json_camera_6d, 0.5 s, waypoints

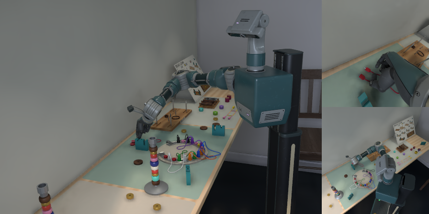R -120 157 1668, -26 93 25, -17 -30 94, 10, tips 18 29 106, 18 65 108, 6 44 74, -10 41 66, -21 39 59. Base. Camera 699, -6 -95 -32
{"arm": {"position": [-0.120, 0.157, 1.668], "rotation": [-0.952, -0.201, -0.233, -0.168, -0.296, 0.940], "gripper": 0.010, "thumb": [0.018, 0.029, 0.106], "index": [0.018, 0.065, 0.108], "middle": [0.006, 0.044, 0.074], "ring": [-0.010, 0.041, 0.066], "little": [-0.021, 0.039, 0.059]}, "base": [0.000, 0.000, 0.000]}

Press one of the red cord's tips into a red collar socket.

{"arm": {"position": [-0.123, 0.184, 1.683], "rotation": [-0.956, -0.213, -0.203, -0.132, -0.306, 0.943], "gripper": 0.010, "thumb": [0.018, 0.029, 0.106], "index": [0.017, 0.065, 0.108], "middle": [0.006, 0.044, 0.074], "ring": [-0.010, 0.041, 0.066], "little": [-0.021, 0.039, 0.059]}, "base": [0.000, 0.000, 0.000]}
